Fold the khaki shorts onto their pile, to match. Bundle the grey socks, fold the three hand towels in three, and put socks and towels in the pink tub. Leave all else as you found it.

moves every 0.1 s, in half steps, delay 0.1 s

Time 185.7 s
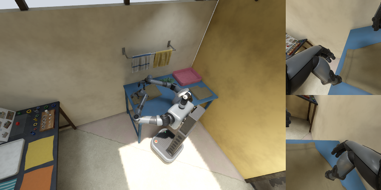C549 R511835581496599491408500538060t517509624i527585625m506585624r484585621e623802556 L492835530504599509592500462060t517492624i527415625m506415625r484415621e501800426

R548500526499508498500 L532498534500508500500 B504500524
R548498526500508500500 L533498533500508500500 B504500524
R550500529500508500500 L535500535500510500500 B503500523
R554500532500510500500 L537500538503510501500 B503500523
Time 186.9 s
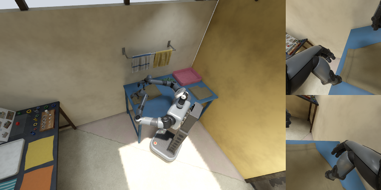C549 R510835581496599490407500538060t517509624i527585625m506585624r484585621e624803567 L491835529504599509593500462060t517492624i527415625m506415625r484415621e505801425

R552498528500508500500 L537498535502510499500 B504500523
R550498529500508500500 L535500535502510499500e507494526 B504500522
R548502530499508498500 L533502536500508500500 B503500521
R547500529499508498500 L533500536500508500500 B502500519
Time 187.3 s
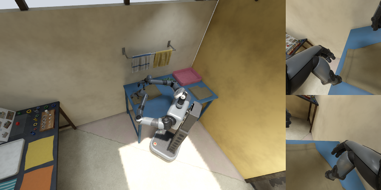C549 R510835581495599490407499538060t517509624i527585625m506585624r484585621e625802569 L491835529504599510593500462060t517492624i527415625m506415625r484415621e507800424

R548498526500508500500 L535498535500508500500 B502500518
R547498524500508500500e545478504 L531498533501508502500 B503500518
R542500525500508500500 L529500529501508502500 B503500517
R537500524502508499500 L525502527500508500500 B502500516
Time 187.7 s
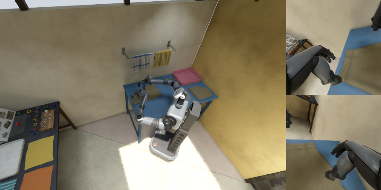C549 R512835581496599490408500538060t517509624i527585625m506585624r484585621e627798571 L492835530504599510592500462060t517492624i527415625m506415625r484415621e509800425

R535500520502506499500 L524500525500506500500 B502500514
R535500520500506500500 L525498524500506500500 B502500513
R532500520500506500500 L522498524500506500500 B502500512
R529500519499504498500 L519500521500506500500 B502500511
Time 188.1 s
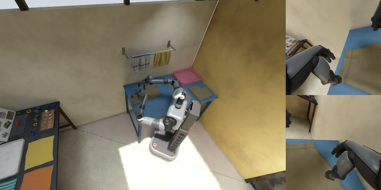C549 R512835582495599491408499539060t517509624i527585625m506585624r484585621e628795572 L493835531504599509592500461060t517492624i527415625m506415625r484415621e511800426

R526498514499504498500 L518500520e504492514 B501500509
R522500512500504500500 L515500516502504499500 B501500507
R522498512500504500500 L514498515 B501500506
R519498511500504500500 L513500513500504500500 B501500505
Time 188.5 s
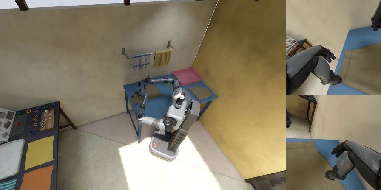C549 R513835583496599490408500540060t517509624i527585625m506585624r484585621e629791572 L493835532504599510592500460060t517492624i527415625m506415625r484415621e512799426

R513500508 L509500511
R509502506500502500500 L505500508500502500500 B500500501
R508500505 L504500507
R507498503 L505500504
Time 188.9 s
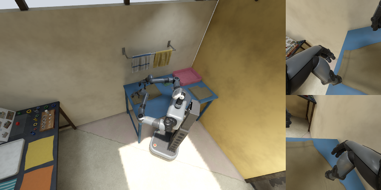C549 R515835584496599490409500541060t517509624i527585625m506585624r484585621e630789572 L494835533505599509591500459060t517492624i527415625m506415625r484415621e512798427

R505498504 L504500502
hold
R500500500
hold
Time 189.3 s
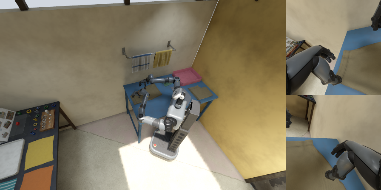C549 R516835585496599490409500541060t517509624i527585625m506585624r484585621e631788572 L495835534504599509591500459060t517492624i527415625m506415625r484415621e513799428

hold
R499500498 Li500501500m500501500
R487500492500494500500t500505500i500495500m500495500r500496500 L499500498500496500500t500495500i500505500m500505500r500504500
R473500484500486500500 L495500496500494500500
R459504477499480498500t500501500i500500499m500500501r500496500 L491504494499490498500r500504500
R450506471501474497500t500508500i500496500m500498500 L490506492499486498500t500497500i500502500m500501500
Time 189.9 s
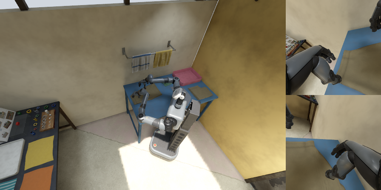C549 R513835583496599490407500536053t517512624i527581625m506582624r484582621e629790573 L495835534504599510592500461053t517489624i527419625m506419625r484417621e513799428

R448508467501472497500t500501500i500499500 L493510493501486497500t500491499i500506500m500503500
R449510469500472500500t500505499i500496500 L492512491501486497500t500499500i500501500m500501500
R452512470500472500500t500498500i500501500 L492514491499486498500t500502500i500499500
R454514473499472498500t500498500i500501500 L493516493499486498500m500499500
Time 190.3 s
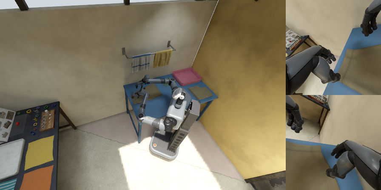C549 R502837576500599490401502516048t517516623i526579625m506580624r484580621e616797572 L493837532505599510596498471043t517482623i526423625m506421625r484419621e513800429

R458516475501472497500 L494520494499486498500
R458518475500470500500 L494522494500486500500
R460520476500472500500 L496522493500484500500
R463522476500472500500 L496524493499484498500
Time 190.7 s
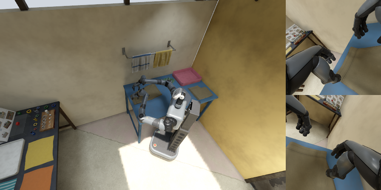C549 R492840571504599490400503494050t517514623i527580625m506580624r484580621e604802570 L491841531505599510598497482049t517487624i527420625m506420625r484419621e514802430

R467524479500472500500 L496526493499486498500
R471526481501472497500 L496528493499486498500
R471528481501472497500 L497528495501486497500
R472528483500472500500 L497530495501486497500
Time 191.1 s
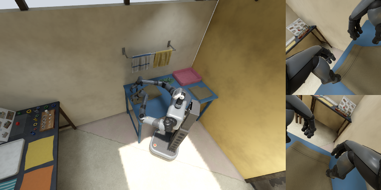C549 R485846566507599491404504472050t517514623i527580625m506580624r484580621e592804566 L490847529505599510600496493049t517487624i527420625m506420625r484419621e516805431

R477532484500474500500 L499534496500486500500e507508507
R479538485500478500500 L499536496500486500500
R480548487500482500500 L498542497500486500500
R483556489500486500500 L498552497500488500500
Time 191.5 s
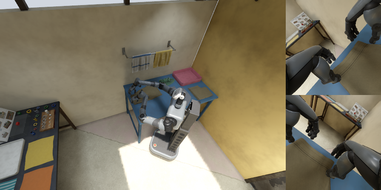C549 R480853562509599493411505454050t517514623i527580625m506580624r484580621e582806560 L490854528505599511600495504049t517487624i527420625m506420625r484419621e518807432

R490550492500488500500 L501546497500490500500
R494538494501492502500 L501534497500492500500
R496518498501496502500 L502516499
R499506498 L502506499
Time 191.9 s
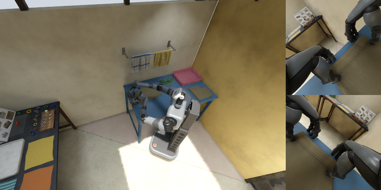C549 R477864560510599494416505446050t517514623i527580625m506580624r484580621e576808555 L489864528504599511599495512050t517487624i527420625m506420625r484419621e521811434

hold
Lt499499500
Lm500499500
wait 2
R500504500 Lt499499500
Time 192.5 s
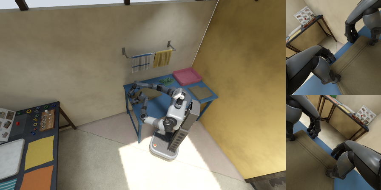C549 R477864560510599494416505445050t517513623i527580625m506580624r484580621e576809555 L490864528504599511599495513050t517487624i527420625m506420624r484419621e521811434

R500506500
hold
Lm500500501
hold
Rm500501501
Rt500502500i500498500m500499500r500498500 L499506498t499497500i500502500m500502500r500503500
R502506503t500505500i500495500m500496500r500495500 L502506499t500495500i500505500m500505500r500505500
R505506504m500495500 L504506499r500505500
R505506504t500505500i500495500r500495500 L504506499t500495500i500505500m500505500r500506499
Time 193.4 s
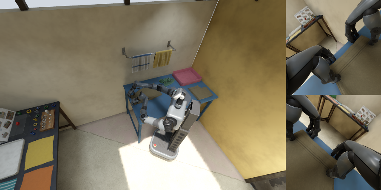C549 R477865560509599494416504445046t517515624i526577625m506578624r485577621e576809555 L490864528504599512599495513045t517485624i526423625m506423625r485423621e521811434

R505506504t500504500i500495500m500496500r500494500 L504506499t500496500i500505500m500505500r501506499
R505506504t500504500i500495500m500496500r501494500 L504506499t499496500i500505500m500505500r500506500
R505506504t500504500i500495500m500496500r501494500 L504506499t499496500i500505500m500505500r500505500
R505504504t500504500i500495500m500496500r501494500 L506506501t499496500i500505500m500505500r500505500
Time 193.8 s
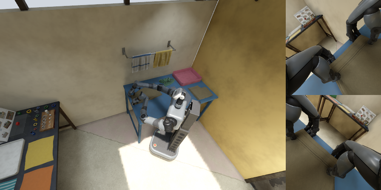C549 R478865561509599494416505445037t517519624i526572625m506573624r485570621e577809556 L491864528504599512599495513035t518481624i526429625m506429625r485430621e521812434

R505504504t500504500i500495500m500496500r501494500 L506504501t499495500i500505500m500505500r500505500
R505506504t500504500i500495500m500496500r501494500 L504504499t499495500i500505500m500505500r500505500
R506506506t500504500i499495500m500496500r501494500 L504506499t499495500i500505500m500506500r500505500
R506506506t500504500i499494500m500495500r501494500 L504506499t499495500i500505500m500506500r500505500
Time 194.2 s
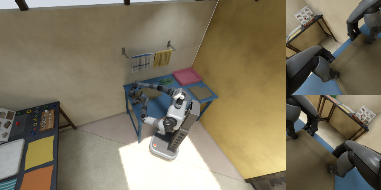C549 R479865561510599494416505445028t517523623i525567625m506569624r486563621e578809556 L492864528504599512599495513025t517477624i525435625m506434625r486436621e521812434

R506506506t500504500i499494500m500495500r501494499 L507506500t499494500i499505500m500506500r500505500
R506506506t500504500i499493499m500495500r501494499 L507506500t499494500i499506500m500506500r500505500
R506506506t500504500i499493499m500495500r501494500 L507506500t499494500i499506500m500506500r500505500
R506506506t500504500i499493499m500495500 L507506500t499493499i499507499m500507499r500505500
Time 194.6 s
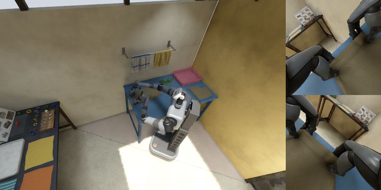C549 R480864562509599494416505445018t517528624i525561625m506564625r487556621e579809557 L494864528504599512599495513015t517472624i525439625m506440625r486442621e521812434

R506506506t500505500m500494500r500495500 L507506500t500492499i499508499m500507499r500505500
R506506506t500505500i499493500m500494500r501494500 L507508500t500492499i499509499m500507499r500505500
R507506507t499506500m500493499 L507508500t500498500i500503499m500507499r500505500
Rt499506500i499492499m500493499 Lm500508499r500505500
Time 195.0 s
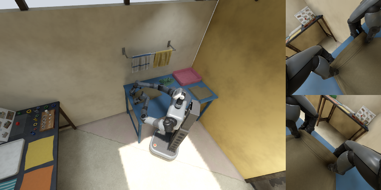C549 R481864562509599494417504445011t517531624i524557626m506560626r487549621e580810558 L495864528503599512599495513007t517468624i524444626m506445626r487448621e522812435

Rt499502499i500495498m500492498 L504508499t501484495i499512496m500506497r500504500
Rt500509497i499491497m500495497 Lt503469487i498521492m500509494
Rt502526491i499483493m500491495 Lt505458478i498527487m500513491
R502508506502500499500t504539482i498475489m500487493 Lm500514492
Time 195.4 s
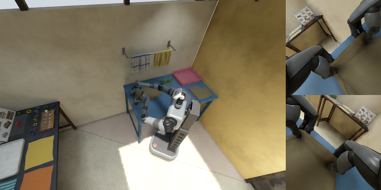C549 R481864562509599493417504445008t518532624i524555626m506557626r487547621e581810558 L495864529503599512599495513000t518464623i524448625m506447626r487452621e522812435

Rt505542479i498472487m500485493
Li498525487
Ri498472486 Li498526487m500515492
Rt505541478i498471486m500485492 Lt505462479
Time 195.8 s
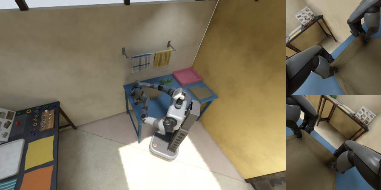C549 R482864562510599494417504445004t518535624i524554626m506557626r487547621e581810558 L495863529503599512599495513000t518463623i524447625m506447626r487452621e522812435

hold
Rm500484492 Li498526487
hold
R503508508 L502508499
R503496508 L504496499m500516492
R504482509t505542478 L504482499t505461479e493488500
